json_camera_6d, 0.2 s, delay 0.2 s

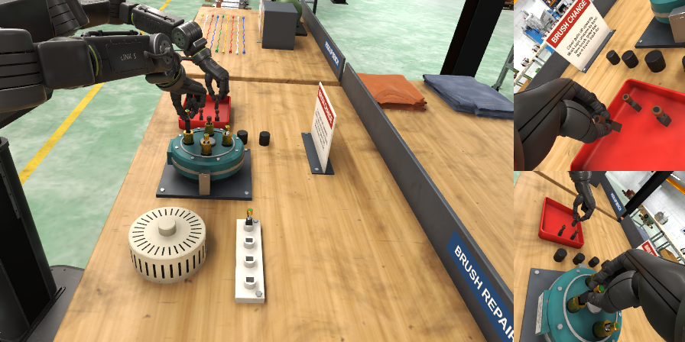R -161 -130 874, -6 78 62, 56 -49 66, 3, tips 13 31 104, 20 46 105, 5 48 104, -8 34 51, -18 33 47. L -124 -228 1179, -2 84 55, -94 -21 28, 4, tips 13 -29 104, 20 -45 105, 6 -46 106, -9 -34 54, -18 -33 48. Base. Camera 1435, 7 -82 -56
{"right": {"position": [-0.161, -0.130, 0.874], "rotation": [-0.824, -0.391, 0.410, 0.564, -0.491, 0.664], "gripper": 0.003, "thumb": [0.013, 0.031, 0.104], "index": [0.020, 0.046, 0.105], "middle": [0.005, 0.048, 0.104], "ring": [-0.008, 0.034, 0.051], "little": [-0.018, 0.033, 0.047]}, "left": {"position": [-0.124, -0.228, 1.179], "rotation": [-0.354, 0.505, -0.787, -0.935, -0.211, 0.285], "gripper": 0.004, "thumb": [0.013, -0.029, 0.104], "index": [0.020, -0.045, 0.105], "middle": [0.006, -0.046, 0.106], "ring": [-0.009, -0.034, 0.054], "little": [-0.018, -0.033, 0.048]}, "base": [0.000, 0.000, 0.000]}

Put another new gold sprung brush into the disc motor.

{"right": {"position": [-0.162, -0.123, 0.879], "rotation": [-0.820, -0.397, 0.411, 0.569, -0.490, 0.660], "gripper": 0.000, "thumb": [0.013, 0.034, 0.103], "index": [0.019, 0.046, 0.104], "middle": [0.005, 0.046, 0.104], "ring": [-0.008, 0.034, 0.051], "little": [-0.018, 0.033, 0.047]}, "left": {"position": [-0.123, -0.220, 1.185], "rotation": [-0.353, 0.505, -0.787, -0.935, -0.211, 0.285], "gripper": 0.001, "thumb": [0.013, -0.031, 0.104], "index": [0.019, -0.044, 0.105], "middle": [0.005, -0.045, 0.104], "ring": [-0.009, -0.034, 0.053], "little": [-0.018, -0.033, 0.048]}, "base": [0.000, 0.000, 0.000]}
